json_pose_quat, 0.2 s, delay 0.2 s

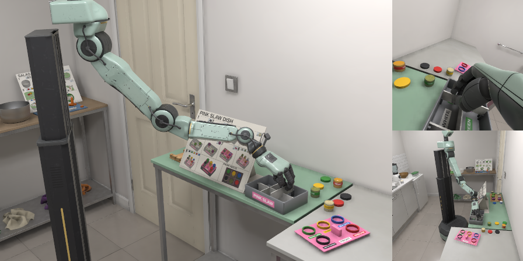R 805 -294 69, 34 0 -94, 44 -88 16, 0, tips 20 47 148, 31 63 149, 9 64 149, -13 52 67. Base. Camera 219 -1857 891, 13 93 -33, 99 -15 -4
{"arm": {"position": [0.805, -0.294, 0.069], "rotation": [0.040, 0.956, 0.237, 0.168], "gripper": 0.000, "thumb": [0.020, 0.047, 0.148], "index": [0.031, 0.063, 0.149], "middle": [0.009, 0.064, 0.149], "ring": [-0.013, 0.052, 0.067]}, "base": [0.000, 0.000, 0.000]}

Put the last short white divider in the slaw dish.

{"arm": {"position": [0.805, -0.294, 0.059], "thumb": [0.022, 0.068, 0.138], "index": [0.029, 0.053, 0.145], "middle": [0.007, 0.052, 0.143]}}
